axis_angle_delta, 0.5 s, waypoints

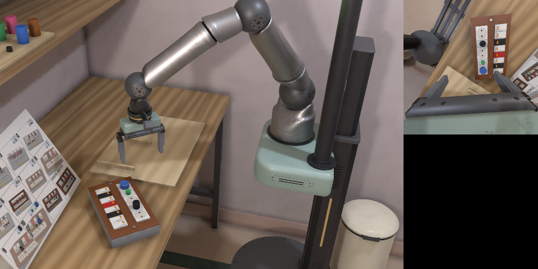R 462 327 188, 0 0 -100, 76 65 0, 110. Base. Camera 23 1431 996, 19 -83 -53, -97 -24 2

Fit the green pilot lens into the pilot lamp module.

done
